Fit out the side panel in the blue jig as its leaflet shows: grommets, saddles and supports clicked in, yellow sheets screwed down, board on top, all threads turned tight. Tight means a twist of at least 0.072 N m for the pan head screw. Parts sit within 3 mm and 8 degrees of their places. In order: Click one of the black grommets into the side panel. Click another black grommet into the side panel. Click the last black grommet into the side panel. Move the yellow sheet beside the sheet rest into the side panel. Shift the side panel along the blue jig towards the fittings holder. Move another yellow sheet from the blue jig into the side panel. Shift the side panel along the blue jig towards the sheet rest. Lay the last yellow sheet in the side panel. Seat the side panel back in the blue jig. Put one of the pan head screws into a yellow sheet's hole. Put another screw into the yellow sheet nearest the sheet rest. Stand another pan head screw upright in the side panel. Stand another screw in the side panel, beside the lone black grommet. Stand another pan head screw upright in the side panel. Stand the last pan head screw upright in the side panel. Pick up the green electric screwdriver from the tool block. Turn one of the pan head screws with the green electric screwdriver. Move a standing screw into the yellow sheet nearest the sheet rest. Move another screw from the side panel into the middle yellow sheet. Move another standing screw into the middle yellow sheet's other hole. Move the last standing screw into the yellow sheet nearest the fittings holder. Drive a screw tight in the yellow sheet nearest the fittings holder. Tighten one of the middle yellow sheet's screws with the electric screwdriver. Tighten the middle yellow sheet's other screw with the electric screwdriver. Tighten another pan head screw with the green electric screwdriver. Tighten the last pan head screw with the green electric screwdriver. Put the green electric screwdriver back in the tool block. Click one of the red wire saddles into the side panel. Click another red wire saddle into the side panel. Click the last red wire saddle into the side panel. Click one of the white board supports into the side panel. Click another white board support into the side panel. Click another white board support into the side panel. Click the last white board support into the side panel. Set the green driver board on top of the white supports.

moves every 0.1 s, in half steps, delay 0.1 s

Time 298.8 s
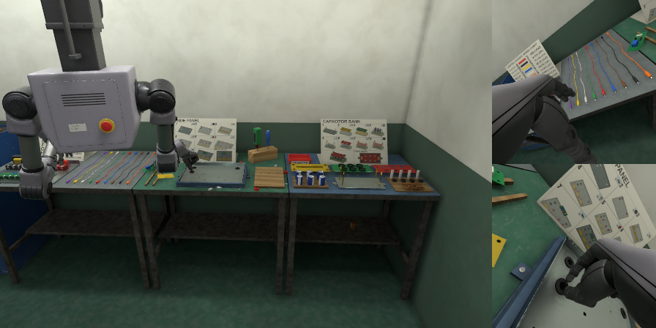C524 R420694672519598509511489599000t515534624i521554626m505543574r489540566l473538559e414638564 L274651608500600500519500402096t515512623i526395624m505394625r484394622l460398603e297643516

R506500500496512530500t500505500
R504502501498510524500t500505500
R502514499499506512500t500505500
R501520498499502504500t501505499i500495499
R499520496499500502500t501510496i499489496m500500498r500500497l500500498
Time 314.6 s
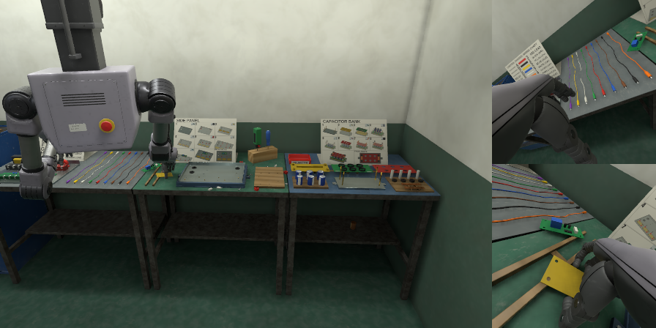C524 R378707673484599502472493596034t516513611i524580613m505543574r489540566l473538559e404629576 L274651608500600500519500402096t515512623i526395624m505394625r484394622l460398603e297643516

hold
Rt500501500i500500501
Rt500503500i500498500m500500499r500500499l500500499
Rt500505500i499494499m500500497r500500497l500500497
Rt500507499i499493498
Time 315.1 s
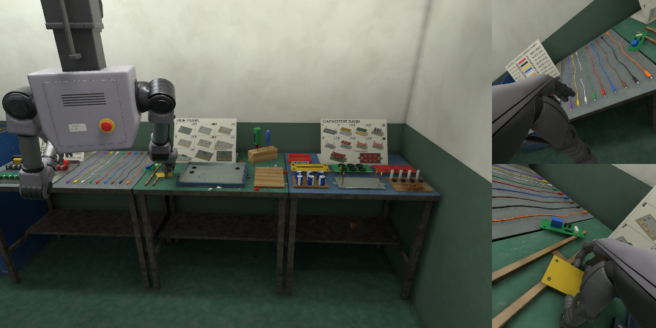C524 R378707673483599503472493596030t515515609i524578611m505543574r489540566l473538559e404629576 L274651608500600500519500402096t515512623i526395624m505394625r484394622l460398603e297643516

Rm500500497r500500497
Rt501507499m500500497r500500497l500500498
Rm500500497l500500498
Rm500500497r500500497l500500498
R500498500m500500497l500501498
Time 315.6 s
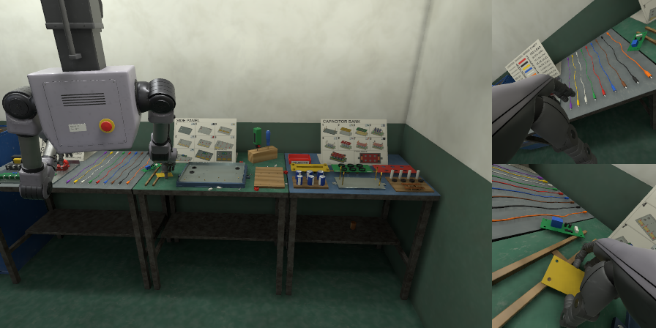C524 R378708673484599503472493596029t515516609i524577611m505543568r489540561l473538555e404629576 L274651608500600500519500402096t515512623i526395624m505394625r484394622l460398603e297643516

R500492500m500500497r500501497l500501498
R501482498
R500468500m500500497r500501498l500501498
R500462500
R500474500
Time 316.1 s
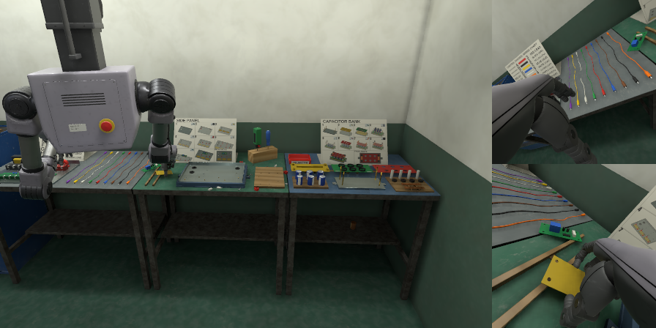C524 R378702673484599503472493596029t515516609i524577611m505544564r488541557l472540552e404631573 L274651608500600500519500402096t515512623i526395624m505394625r484394622l460398603e297643516

Rm500502499r500501499l500501499
R500500500
hold
hold
hold
R533468492499504498500
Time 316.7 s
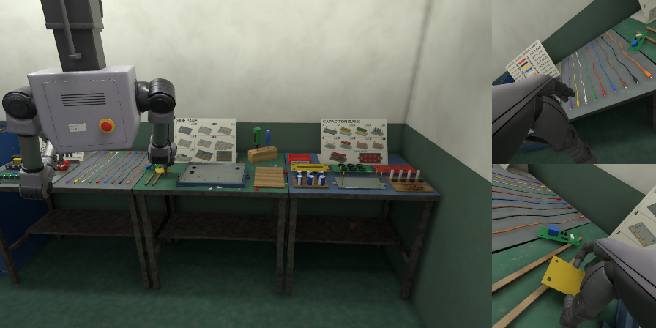C524 R378700673483599503472493596030t515516609i524577611m505545563r488542556l472541551e404631572 L274651608500600500519500402096t515512623i526395624m505394625r484394622l460398603e297643516

R569438483499508496500
R589438476499510496500
R595450475499512498500
R601456477499512496500
R604462475497514495500
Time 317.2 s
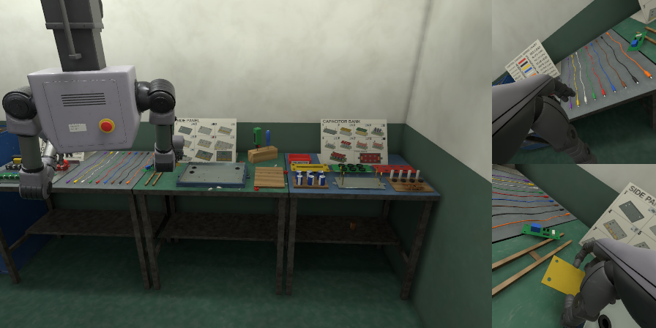C524 R393689669486599503478494597030t515516609i524577611m505545563r488542556l472541551e413638563 L274651608500600500519500402096t515512623i526395624m505394625r484394622l460398603e297643516

R606470474497514495500
R606476474497514495500
R606482474497514495500
R606488474497514495500
R604496474497512495500
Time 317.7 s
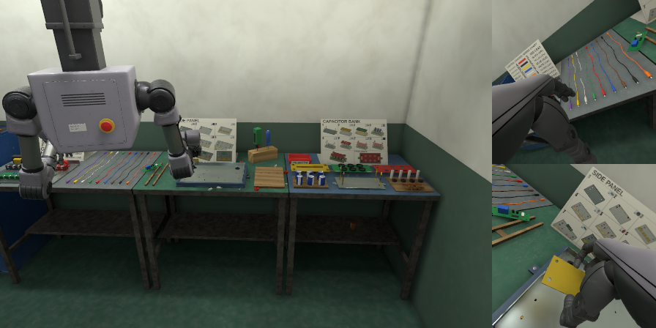C524 R425680661491600503492496600030t515516609i524577611m505545563r488542556l472541551e434641555 L274651608500600500519500402096t515512623i526395624m505394625r484394622l460398603e296643516

R606502474499512496500
R606508474499514496500
R604514474499514496500
R604520474499514496500
R604528474497514495500
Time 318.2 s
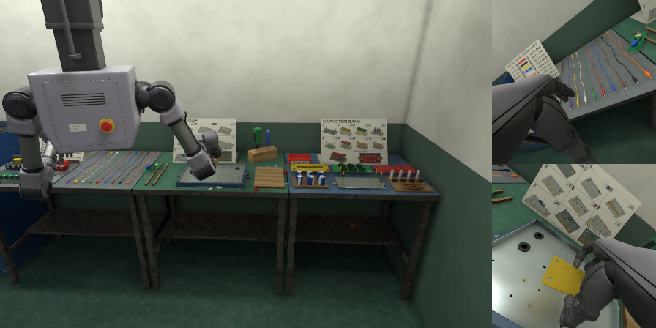C524 R454681654496600503505498600030t515516609i524577611m505545563r488542556l472541551e458637547 L274651608500600500519500402096t515512623i526395624m505394625r484394622l460398603e296643516

R599540476497514495500
R589550478499512496500
R565558482501508496500
R538556489501504496500
R516536496
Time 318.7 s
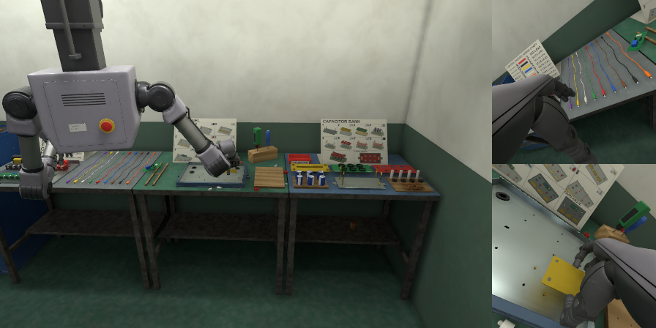C524 R478691648499600501515499599030t515516609i524577611m505545563r488542556l472541551e471631542 L274651608500600500519500402096t515512623i526395624m505394625r484394622l460398603e297643516

hold
hold
hold
R496510501497506497500
R494520500495510495500
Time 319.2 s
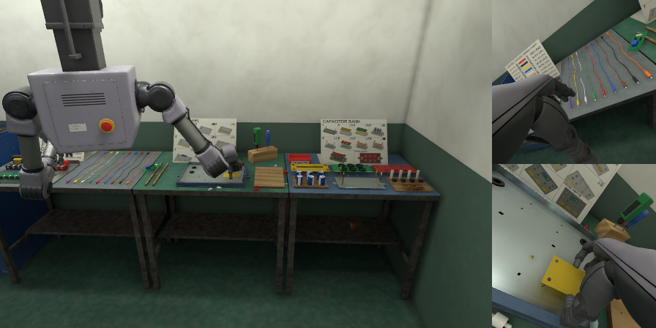C524 R481697647500600502516498599030t515516609i524577611m505545563r488542556l472541551e469632543 L274651608500600500519500402096t515512623i526395624m505394625r484394622l460398603e297643516

R494518500497508495500
R498514499
R502512499499502498500
R500510500
hold
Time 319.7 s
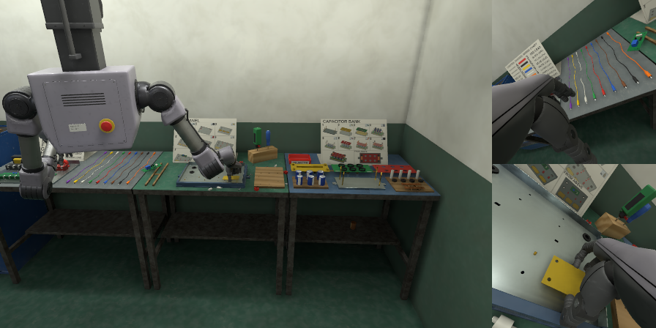C524 R481701647504600499522500598030t515516609i524577611m505545563r488542556l472541551e464635545 L274651608500600500519500402096t515512623i526395624m505394625r484394622l460398603e297643516

Rt501505499i499496499r500501500
Rt501502500i500499500r500501500
R501500498t500500501i500500501r500499500
R500488500t500500501i500501502r500499500
R500474500
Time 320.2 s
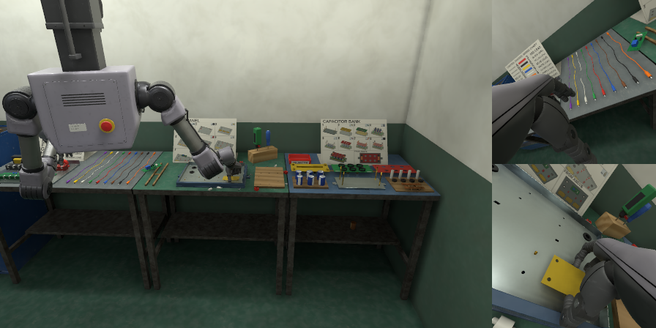C524 R481702647504600499522500598031t515515609i524577610m505545563r488543556l472541551e464635545 L274651608500600500519500402096t515512623i526395624m505394625r484394622l460398603e297643516

R500464500
R500466500i500499500
R500480500
hold
Ri500498499
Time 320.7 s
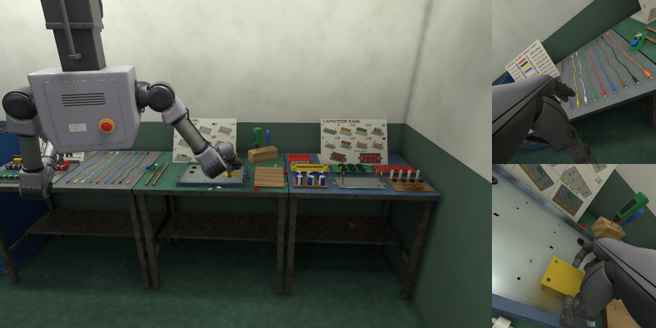C524 R481694647504600499522500598032t515515610i524578612m505545563r488542556l472541551e468633543 L274651608500600500519500402096t515512623i526395624m505394625r484394622l460398603e297643516

hold
hold
hold
R502508501501498502500
R504518499503496505500
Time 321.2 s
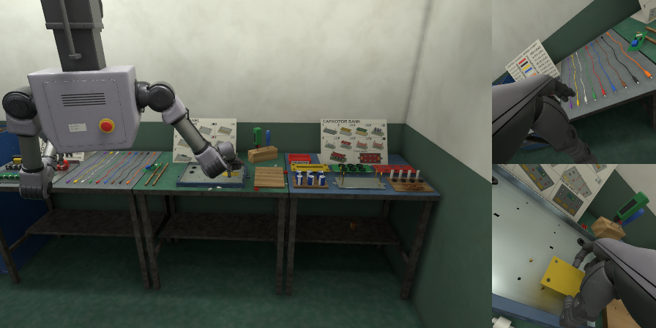C524 R480694647504600499522501598032t515515610i524578611m505545563r488542556l472541551e468633543 L274651608500600500519500402096t515512623i526395624m505394625r484394622l460398603e297643516

R505522497i500498500
R503520497501498504500t500502500
R502518501
R502514501501500502500
R500512500502500501500
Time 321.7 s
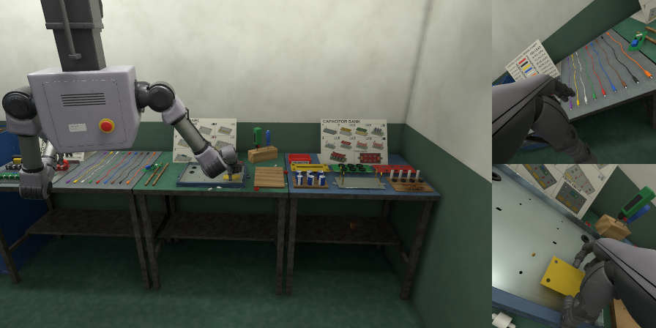C524 R481700646500600500520500598032t515515610i524577612m505545563r488542556l472541551e467633544 L274651608500600500519500402096t515512623i526395624m505394625r484394622l460398603e297643516

R501512498
hold
R500502500
hold
Ri500499501
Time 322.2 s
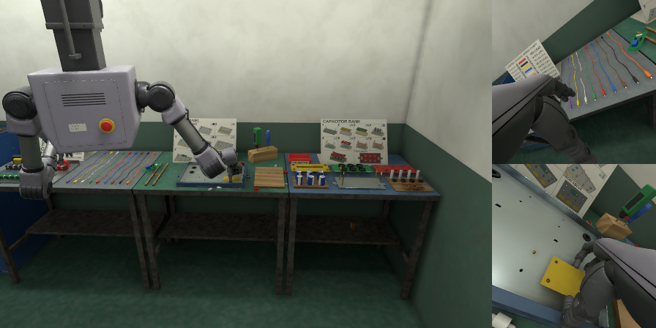C524 R481701647500600501520499598031t515515610i524577612m505545563r488542556l472541551e466634544 L274651608500600500519500402096t515512623i526395624m505394625r484394622l460398603e297643516

Rt500502500
hold
Rt500501503i500501503
Rt500500504i500503505
Rt500499504i500504505
Rt500498504i500505504
Ri500507503
R499510496
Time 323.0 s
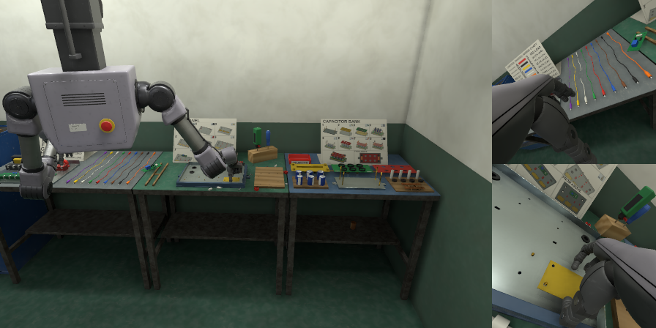C524 R481700647500600501520499598032t515514614i523577616m505545563r488542556l472541551e467633544 L275651608500600500519500402096t515512623i526395624m505394625r484394622l460398603e297643516

Rt500498502i501506502
Rt500497501i501506501
R500510494
R500498494
R499484496t499496500
R498472499t500498499i500501499m500500501r500500501l500500501
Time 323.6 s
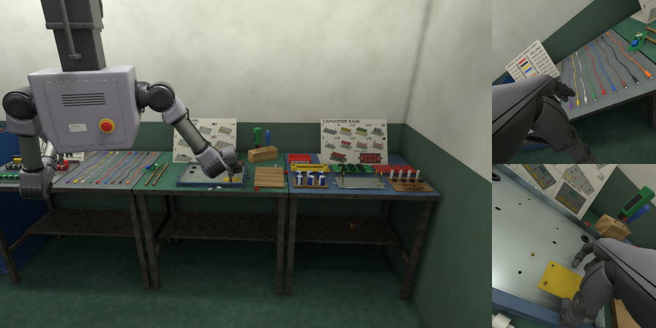C524 R481700647500600501520499598037t515512616i524583618m505545563r488542556l472541551e468633543 L274651608500600500519500402096t515512623i526395624m505394625r484394622l460398603e297643516

R499466502t500500499i500498498m500499505r500499505l500499504
R502480501m500498507r500498506l501497505
R501494498m500498508r500498506l501498506
Rm500500506r500499505
R500500500m500500504l500500503
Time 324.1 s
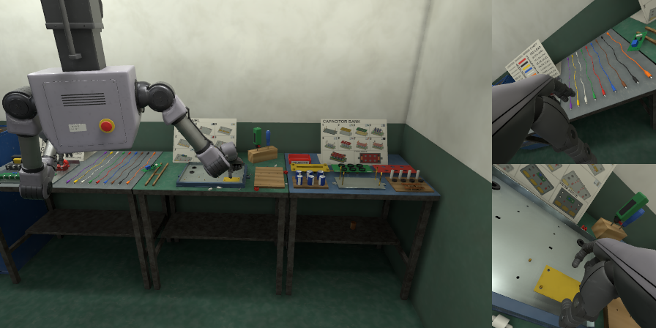C524 R481694646500600501520499598037t515511615i524582616m505543570r489540562l473538556e470632542 L274651608500600500519500402096t515512623i526395624m505394625r484394622l460398603e297643516

hold
Rt500498502i500503503m500500505r500500502
Rt500492507i501511508m500503521r500498513l501498506
Rt500483509i501518509m500524543r500510539l501500526
Rt500480506i502518505m500548544r497546553l496524546
Rm500557528r495562540l489555540
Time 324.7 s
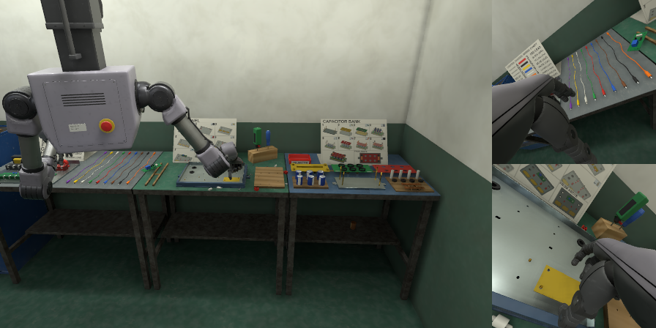C524 R481694646500600501520499598054t515502622i525595624m505547598r489538582l474535569e470632542 L274651608500600500519500402096t515512623i526395624m505394625r484394622l460398603e297643516

Ri500504499m500534510l488558517
Rt500498499m500519500r498526501
Rr499512499l496517494
hold
hold
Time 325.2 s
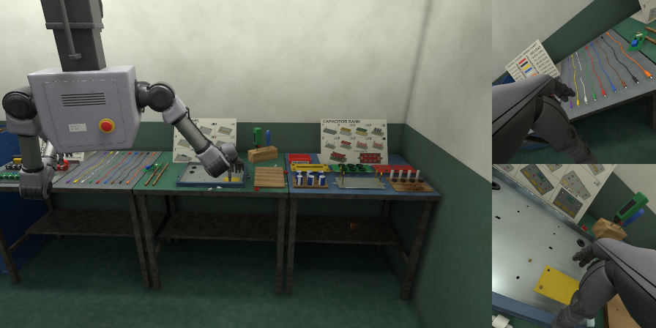C524 R481694646500600501520499598096t515488623i526605624m505604626r484604623l461598605e470632542 L274651608500600500519500402096t515512623i526395624m505394625r484394622l460398603e297643516

Rm500501500l500501499
hold
R500490500t500503501i500497501m500496500r500497500l500498501
R500458500m500496500l501497502
R500430500i500497501r500497500
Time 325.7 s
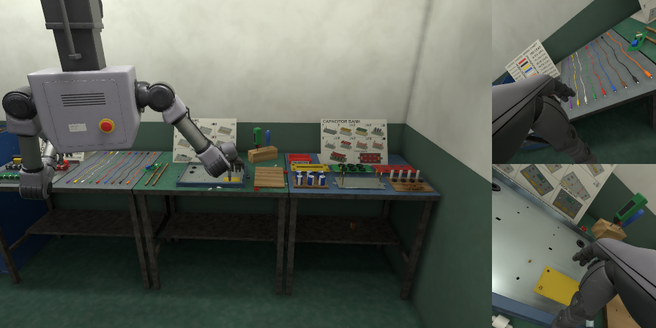C524 R481692646500600501520499598096t515489623i526604625m505604625r484604622l461601604e471631542 L274651608500600500519500402096t515512623i526395624m505394625r484394622l460398603e297643516

R502422501l500499500
R500434500
R498462501
R500490500l500501500
hold
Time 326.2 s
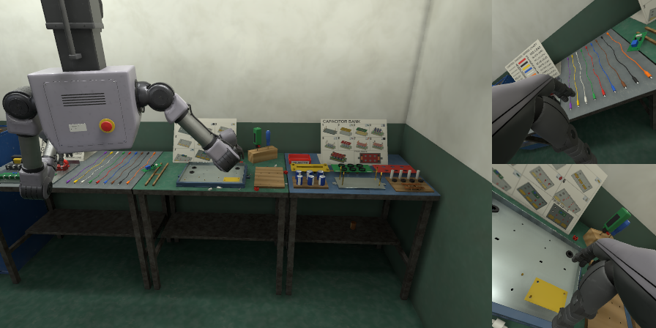C524 R481677647500600501520499598096t515491624i526602626m505602625r484603622l461599604e480625540 L274651608500600500519500402096t515512623i526395624m505394625r484394622l460398603e297643516

hold
B500499500
B502494497
B504485494
B506474490
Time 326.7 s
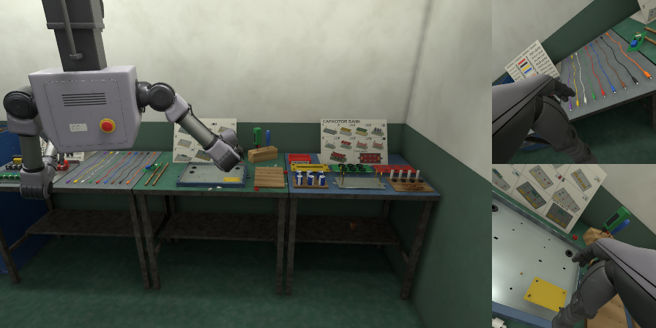C524 R483677646500600501520499598096t515491624i526602626m505602625r484603622l461599605e482624540 L276651609500600500519500402096t515512623i526395624m505394625r484394622l460398603e298643517

B508465486
B510457483
B512450481
B513444478
B514439476
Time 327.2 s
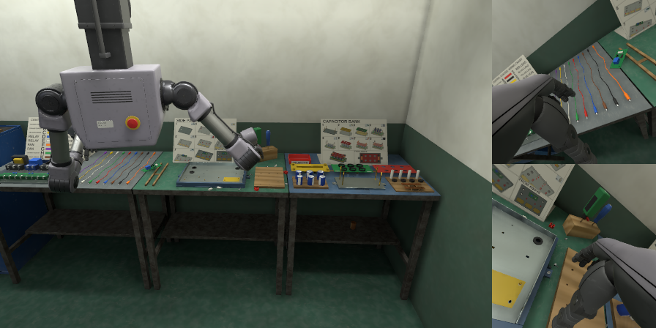C524 R509677648500600501525499597096t515491624i526602626m505602625r484603622l461599605e502624542 L300651622500600500514500401096t515512623i526395624m505394625r484394622l460398603e317643529

B515437475
B515435475
B514436475
B514437475
B514441477
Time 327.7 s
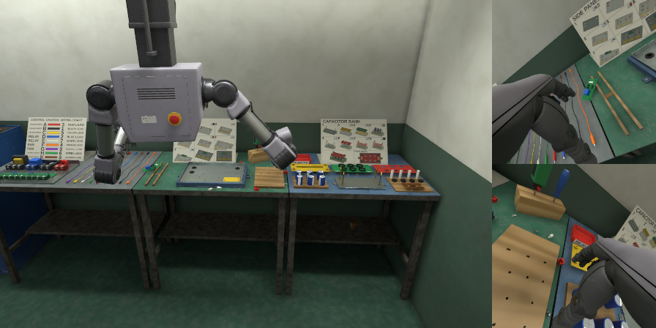C524 R560677648500600501536499593096t515491624i526602626m505602625r484603622l461599605e538624544 L350651644500600500503500400096t515512623i526395624m505394625r484394622l460398603e353643549

B513445479
B512449480
B510457483
B508465486
B506473489
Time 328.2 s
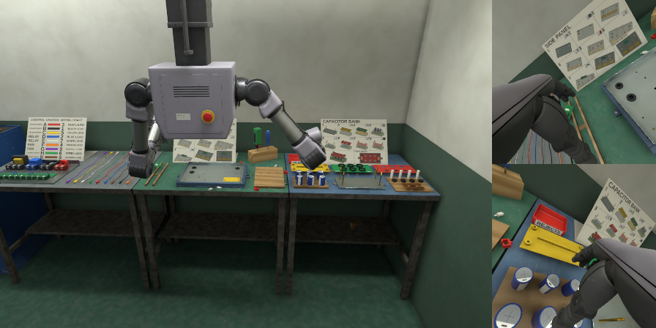C524 R597677645500600501542499591096t515491624i526602626m505602625r484603622l461599605e569624542 L387651657500600500495500400096t515512623i526395624m505394625r484394622l460398603e384643562

B504483493
hold
hold
hold
hold
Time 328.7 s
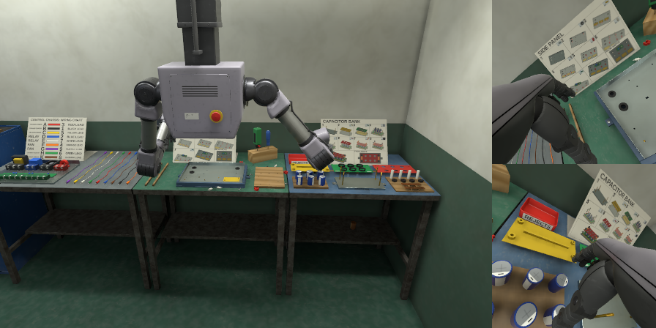C524 R604677644500600501544499590096t515491624i526602626m505602625r484603622l461599605e577624541 L394651659500600500494500400096t515512623i526395624m505394625r484394622l460398603e393643565

hold
hold
hold
R469502506500484500500t500506501i500499500m500497500r500499500l500498501 L505510503500516500500t500498501i500502501m500503500r500503500l500502501
R439504513500468500500t500509501i500496500m500493500r500495500l501495502 L510522509500530500500t500494501i499506501m500506500r501506500l501504502
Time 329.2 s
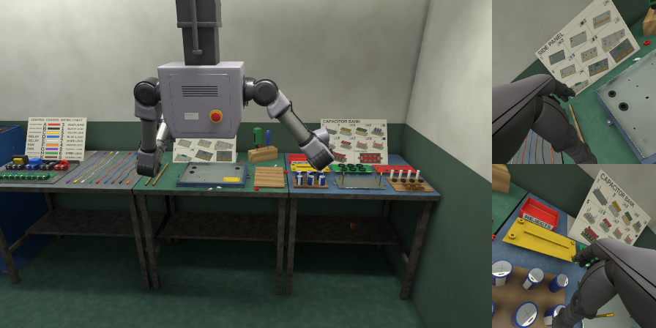C524 R603677644500600501542499591096t515491624i526602626m505602625r484603622l461599605e577624541 L395651659500600500492500400096t515512623i526395624m505394625r484394622l460398603e392643565

R426504516498462499500t500511500i499493499m500491500r501492500l502493503 L508526510500534500500t500491501i499509501m500509500r501509500l501506503
R428504516498462499500t500511500i500495499m500490500r501490500l502492503 L510526511500536500500t500490501i499510500m500510500r501510500l501506503
R430504515500462500500t500511500i500496498m500489500r501490500l501494503 L512524511500536500500t500490500i499510500m500511500r501510500l501506503
R428504514500462500500t500511500i500496499m500489500r501490500l502493502 L512524511500536500500t500489500i499510500m500511500r501511500l502507503
R428504516500462500500t500511500i499493500m500489500r501489500l502491501 L512524511500536500500t500489500i499510500m500511500r501511500l502508502
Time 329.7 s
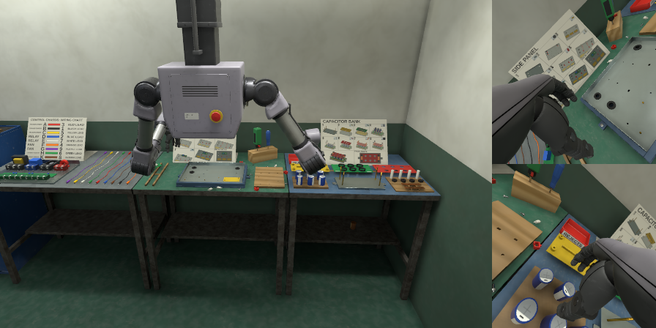C524 R584678648501600500508500600067t515508624i525592626m505587625r485590622l463590609e570630543 L397658662499600500459499409074t515498625i524409626m505408625r485408622l462407607e386641566

R428504516499462502500t500511500i499491500m500489500r501489500l502491500 L512524511500536500500t500489500i499510500m500511500r501511500l502509501
R430502515498462501500t500510500i499489500m500489500r501489499l501493499 L510524511500536500500t500489500i499510500m500511500r501510500l502510500
R428504514498462499500t500509500i499489500m500489500r501489499l501493499 L512526511500536500500t500490500i499511500m500511500r501510500l502509500
R425504518500462500500t500509500i499489500m500489500r501489500l502492500 L512526511500536500500t500491500i499511500m500511500r501511500l502510500
R426504516499462502500t500504500i499489500m500495500r500495500l502491500 L512524509500536500500t500491500i499511500m500511500r501511500l502510500
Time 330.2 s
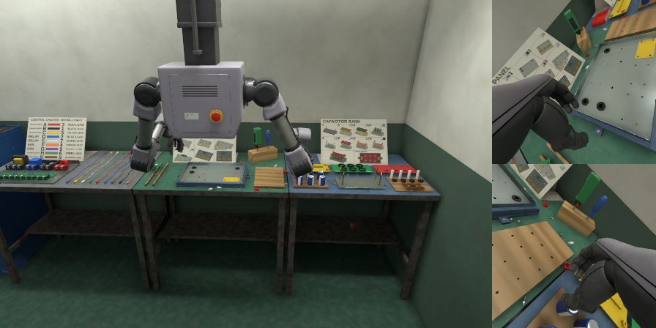C524 R564679652502600500472501596035t515523625i523577626m505570625r487572621l466575609e559636549 L401665665498600500431499428040t515482625i523426626m505426625r487425622l465422609e384640571

R428502516498462499500t500503500m500496500r500496500l501496500 L512524509498536499500t500490500i499506500m500505500r500505500l502510500
R429502517498462499500t500503500i499494500r500497500l501495500 L512526511498536499500t500496500i500504500m500504500r500505500l501505500
R428504516498462499500t500502500i500498500m500499500 L510526511500536500500t500496500m500502500l501504500
R430504515498462499500t501507498i500496499m500498499r500498500 L510524511500534500500t500494498i500505499m500503499r500502500
R428504514499462502500t500501500i500498500m500499500 L512524509499534502500t500499500i500501500m500501500l500501500
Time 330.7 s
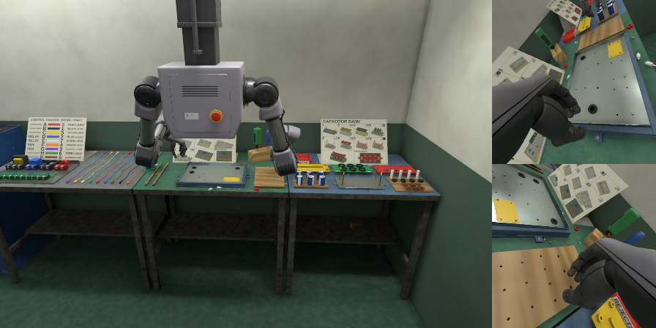C524 R543680656503600499439502579022t515529625i522566626m505565625r488565622l468566610e545641560 L404672667498600500410498457022t515472625i522435626m505435625r488435622l468433609e386638580

R430504515499464502500m500500501 L512524511499536502500t499500500l500501500
R432504515498464499500m500501500 L510524511499536502500
R428504516498462499500 L512526511500536500500
R426502516498462499500 L512526511500534500500
R428504514498462499500 L512526509499532502500
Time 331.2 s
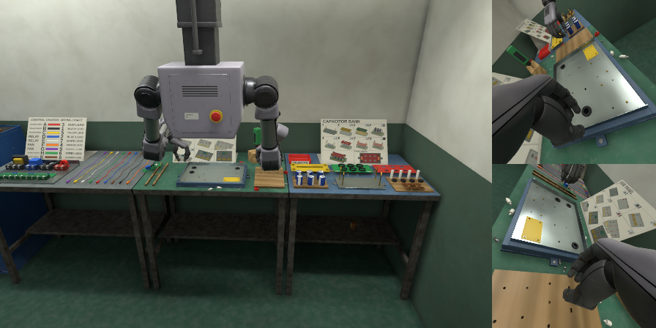C524 R524681661503600499415503552020t515529625i522564626m505564625r488565622l468566610e529641572 L407679671497600500401497489020t514471624i522436626m505436625r488435622l468435609e393635591

R428504514500462500500 L509532506499526502500t501500500
R430504515500462500500 L505534505500516500500
R428504514498462499500 L502522501
R428506514498464499500 L500508500500502500500
R447516511500474500500
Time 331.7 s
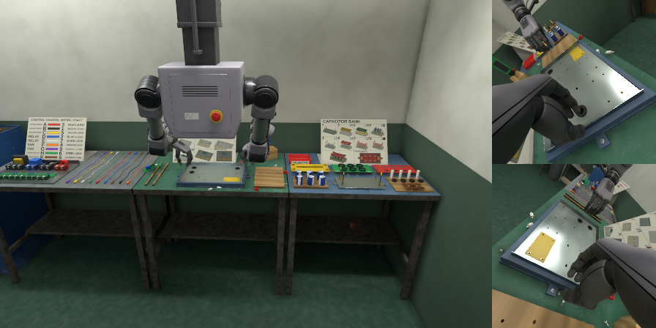C524 R504683665503600500402503518020t515529625i522564626m505565625r488565622l468566610e514636584 L408687672497600500400497506019t515471624i522436626m505436625r488435622l468435609e397632598

R467526506500484500500
R487520503500492500500
hold
R500500500500500500500
hold
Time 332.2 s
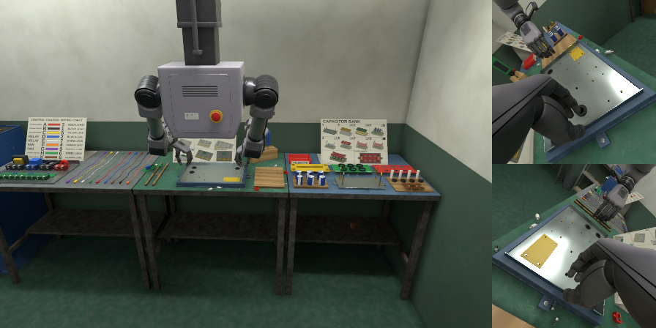C524 R497687666504600500400504507020t515529625i522564626m505565625r488565622l468566610e509632590 L408686672497600501400497507019t515471624i522436626m505436625r488435622l468435609e397631598

hold
hold
R500514500 L498514499
R500528500 L499528498
R501532498 L501532498499500502500
R501530498 L500530500
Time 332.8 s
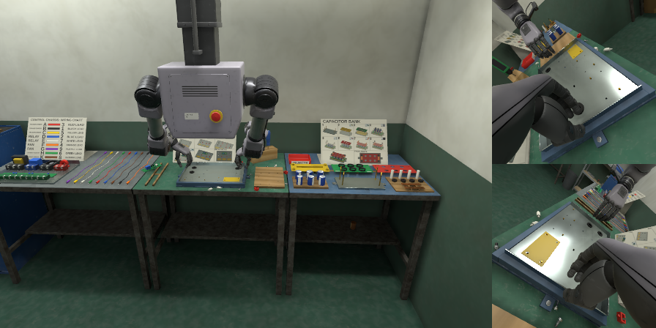C524 R497691666503600500400504507020t515529625i522564626m505565625r488565622l468566610e509632590 L408691672497600500400497507019t515470624i522436626m505436625r488435622l468435609e398631598

R500530500 L500530500
R498530499 L499530498
R500518500 L501518498
hold
R500500500
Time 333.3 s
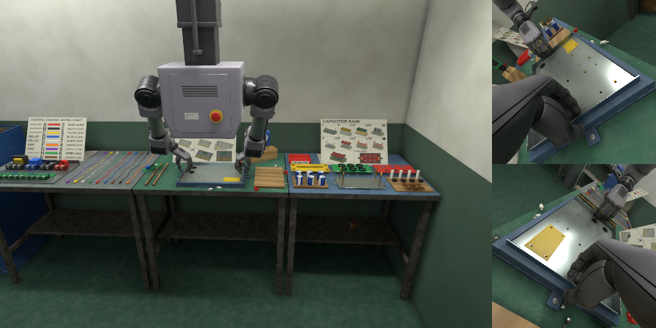C524 R497697666503600500400504507020t515529625i522564626m505565625r488565622l468566610e510632591 L408697671496600500400496507019t515470624i522436626m505436625r488435622l468435609e399631600

Rt500501500i500497500m500499501r500498500l501497500 Lt500499500i500503500m500502500r500502500l500502500
Ri499494500m500496501r500495500l501494500 Lt500495500i499506500m500505500r500505500l501505500
Ri499494500m500495500l501494500 Li499506500m500505500r500505500
Ri499494500m500494500r500495500l501494500 Lt500496500i499507500m500505500r500506500l501505500
Ri499494500m500494500r500495500l501494500 Lt500496500i499507500m500505500r500506500l501505500
Ri499493500m500495500r500495500l501494500 Lt500496500i499507499m500505500r501506500l501505500
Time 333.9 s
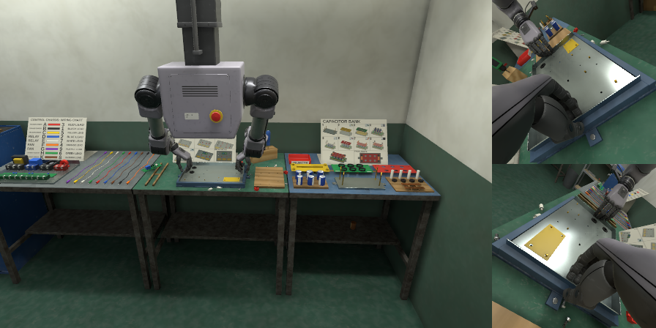C524 R497697666504600500400504507014t515530625i521558626m505560625r488560622l469559610e510632590 L408697671496600500400496507009t515466624i521442626m505441625r488441622l469440609e399631600

Rm500494499r500495500l501495500 Lt500496500m500506500r501506500l501505500
Rt500503500i500497499m500499500r501494500l501496499 Lt500499500m500503500r500505500l501505500
Rt501510498i500495498m500499499r501493500l501496499 Lt501488496i499508497m500502498r500503499l501506500
Rt501511497i500495497 Lt503472488i499516493m500505496r500505498l501505500
Rt501512497i499493498m500496499r500497499l501497500 Lt505459477i498523489m500510494r501507497
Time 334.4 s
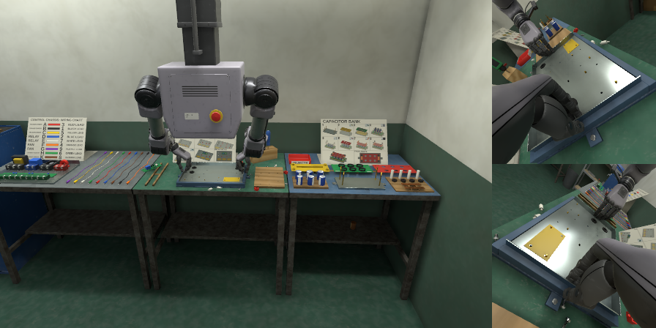C524 R497697666503600500400503507006t515531625i521551626m505554625r489552622l471551609e510632590 L408697671496600500400496507004t515465625i521447626m505446626r489447623l471448610e399631600

Rt501512497i499493498r500496498 Lt506456474i498526487m500511494r501508497
Rt501514496i499492497m500497499 Li498526487m500511495r501508496l500501500
Rt501514496 Lt507456474i498526487
Rt501515495i499491496m500497498 Lt507456473
R504500501t502517494i499490496 L499498502r500506497
R502490501t502518494m500497499 L499490502500500500500
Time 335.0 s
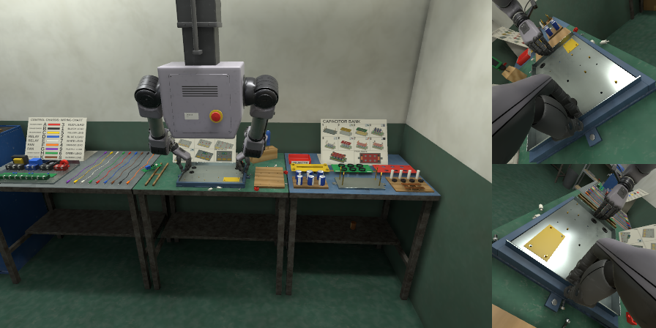C524 R497697666503600500400503507003t515533625i521551626m505552625r489551623l472548609e510632590 L408697671496600500400496506001t515464624i521449626m505448625r489448622l472451610e399631600

R501480502t502519494i499490496 L499480502
R503470505t502518494i499489495m500495498r500496498 L498470501t507461476i498528485m500513493
R509464504i499488495m500495498r500496498 L503464503
R522478502t502513495i500494497r500501500l499504500 L520472503
R539490500t503515495m500496499 L541484502
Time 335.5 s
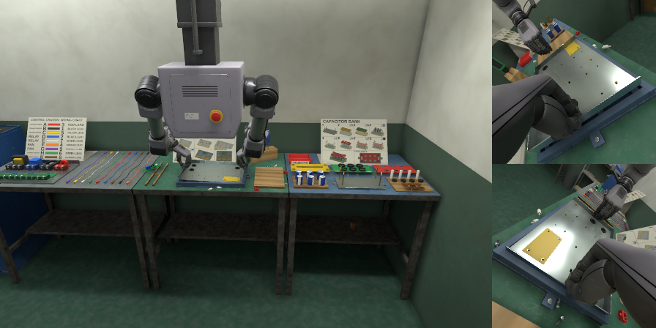C524 R498691666504600500400504507000t514541622i520547624m505549624r489547620l472548609e510632590 L409692671495600500400495506000t514459623i521449626m505448625r489448622l472451610e399631599

R558494501t503515494i499492496 L565490503i498526486m500511494
R574496501t504516494i499490495m500495498 L590494503
R584498503t504516493i499488495r500499499 L609494504t508452472i499519489
R588498502t504517492 L623496505500502492500t509444470i500506496m500500501
R593496502t503509496i499492496m500496498r500501500 L637496505i500502499m500499501
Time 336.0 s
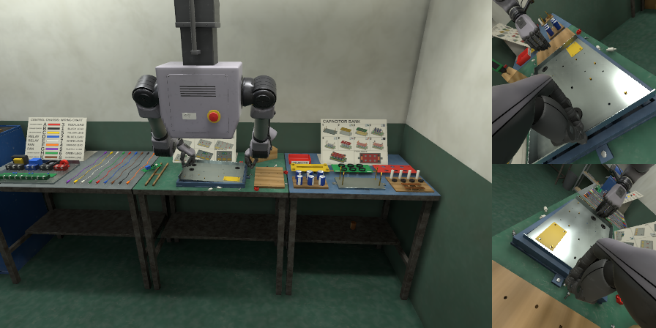C524 R511691666503600500400503506000t514544622i521550625m505550625r489548620l471552609e520633590 L416691671491600499401491505006t513487627i519473614m505459619r489454619l472451610e406633597

R595494502t502500500i500497499m500499500r500502501 L645494507
R584496501t501496501i500499500m500501500r500502501 L591502499t512456475i500505496m500507497l499496500
R550504499i500499500m500501500 L552500499t511460476i499507494m500511495
R556502500m500500499 L554502500
R566500501m500499500 L564504500t511465478i500506496m500511495l500499500
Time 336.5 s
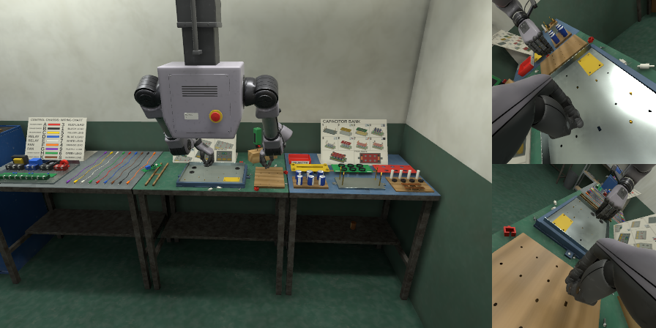C524 R531690666503600500400503507000t514540623i521551626m505550625r489550621l471552609e534630592 L443690672495600500400495507000t510456622i520464619m505449624r489454619l471449609e423631598

R544510499 L542512499t510472485i500502499m500509497r500499501
R513522497 L515520498t509480490i500498501m500506498r500498501
R499522498 L501520498t507488494i500495502m500503499r500497502
R501518498i500501500r500501500 L501518498t506493496i501493503m500502500
R502510499t501498500i501508502m500503500r500504501l499503500 L501512498t506498498i501489505m500498501r500495501l499497500
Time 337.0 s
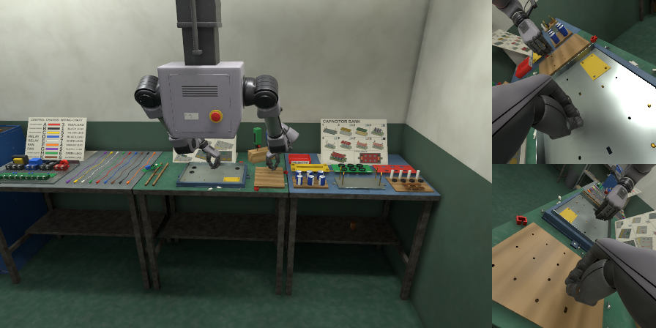C524 R541694666503600500400503507000t514539623i521549625m505550625r489550621l471552609e539628594 L452694671495600500400495507000t510456622i520462619m505447625r489452620l471448609e428630599

Rt501494500i501511501m500509500r499509501l498508501 Lt505508500i502482505m500492501r499491501l498492500
R498502499t501492501i501513501m500513501r499508500l499507500 Lt503515502i502475506m500488501r499492500l498488500
Rt500493501i501511500r499509500l498509500 Lt503516502r499491500l498492500
Ri501507499m500506500r499506500 Lt502511502i501485503m500495500r499493500l499495500
Rt500499500i500503499
